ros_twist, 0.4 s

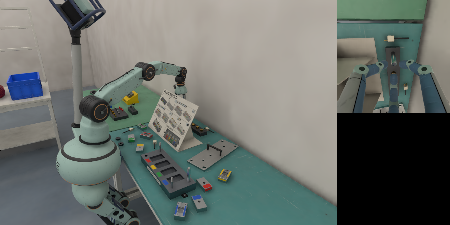R 644 227 140, 5 0 -100, 86 -50 5, 30, tips 0 -23 147, 20 12 147, -20 12 147. Base. Camera -212 -1153 765, 44 81 -39, 88 -48 -2

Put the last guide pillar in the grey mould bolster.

twist: {linear: {x: 0.002, y: -0.001, z: -0.021}, angular: {x: 0.00, y: 0.00, z: 0.00}}
gripper: {position: 0.030}
thumb: {thumb_x: 0.000, thumb_y: 0.000, thumb_z: 0.000}
index: {index_x: 0.000, index_y: 0.000, index_z: 0.000}
middle: {middle_x: 0.000, middle_y: 0.000, middle_z: 0.000}
cmd_vel: {linear: {x: 0.000, y: 0.000}, angular: {z: 0.000}}
